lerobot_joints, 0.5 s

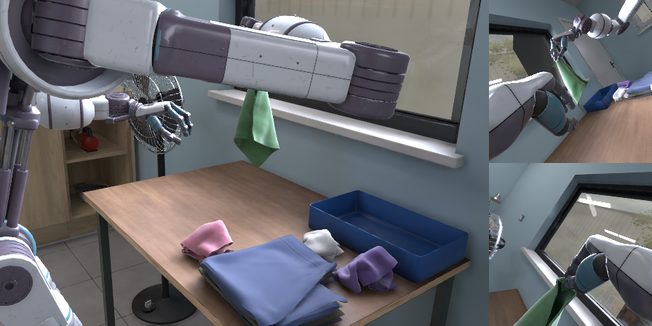R joints 92 37 -82 122 16 -45 69, 664 134 464, 49 44 -75, 55 51 66, 0, tips 21 46 154, 28 61 154, 6 60 154. L joints -14 54 13 115 -46 38 97, 508 338 222, 45 -55 -70, -45 54 -71, 22, tips 21 -37 153, 30 -79 155, 6 -79 154. Torso joints 538. Base. Camera -205 -987 619, 56 77 -31, 81 -59 2
{"right_j1.pos": 92.1, "right_j2.pos": 37.3, "right_j3.pos": -81.7, "right_j4.pos": 122.3, "right_j5.pos": 15.8, "right_j6.pos": -45.0, "right_j7.pos": 69.0, "right_grip.pos": 0, "right_thumb_x.pos": 20.9, "right_thumb_y.pos": 45.6, "right_thumb_z.pos": 153.7, "right_index_x.pos": 27.8, "right_index_y.pos": 60.9, "right_index_z.pos": 154.2, "right_middle_x.pos": 6.1, "right_middle_y.pos": 60.2, "right_middle_z.pos": 153.6, "left_j1.pos": -13.5, "left_j2.pos": 54.5, "left_j3.pos": 13.3, "left_j4.pos": 115.1, "left_j5.pos": -46.1, "left_j6.pos": 37.6, "left_j7.pos": 97.2, "left_grip.pos": 19, "left_thumb_x.pos": 21.3, "left_thumb_y.pos": -36.7, "left_thumb_z.pos": 153.2, "left_index_x.pos": 29.9, "left_index_y.pos": -79.3, "left_index_z.pos": 154.8, "left_middle_x.pos": 5.8, "left_middle_y.pos": -79.2, "left_middle_z.pos": 154.3, "t1.pos": 537.6, "forward.pos": 0.0, "left.pos": 0.0, "turn_left.pos": 0.0}

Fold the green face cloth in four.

{"right_j1.pos": 92.1, "right_j2.pos": 37.3, "right_j3.pos": -81.7, "right_j4.pos": 122.4, "right_j5.pos": 15.8, "right_j6.pos": -45.0, "right_j7.pos": 69.0, "right_grip.pos": 0, "right_thumb_x.pos": 24.7, "right_thumb_y.pos": 76.3, "right_thumb_z.pos": 141.3, "right_index_x.pos": 28.8, "right_index_y.pos": 41.1, "right_index_z.pos": 145.7, "right_middle_x.pos": 6.7, "right_middle_y.pos": 53.2, "right_middle_z.pos": 149.7, "left_j1.pos": -13.5, "left_j2.pos": 54.5, "left_j3.pos": 13.3, "left_j4.pos": 115.2, "left_j5.pos": -46.1, "left_j6.pos": 37.6, "left_j7.pos": 97.2, "left_grip.pos": 19, "left_thumb_x.pos": 21.3, "left_thumb_y.pos": -36.8, "left_thumb_z.pos": 153.2, "left_index_x.pos": 30.0, "left_index_y.pos": -79.2, "left_index_z.pos": 154.8, "left_middle_x.pos": 5.8, "left_middle_y.pos": -79.3, "left_middle_z.pos": 154.9, "t1.pos": 537.6, "forward.pos": 0.0, "left.pos": 0.0, "turn_left.pos": 0.0}
